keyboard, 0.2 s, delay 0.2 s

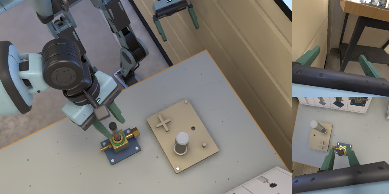R -96 749 244, 34 90 -26, -64 1 -77, 34. L 87 1051 679, 37 29 -88, -93 4 -37, 110. Camera 1789, -3 92 38, 100 3 0

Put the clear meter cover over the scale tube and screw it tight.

R> d7 r12 q2 j1 z20
